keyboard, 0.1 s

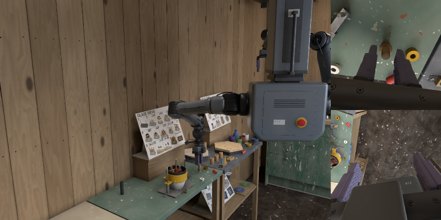R 621 81 1708, 0 100 0, 99 0 -15, 94. L 213 705 1797, 0 100 0, 60 0 80, 32. Base. Camera 774, 0 18 98, 100 2 0

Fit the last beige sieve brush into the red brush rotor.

L> f5
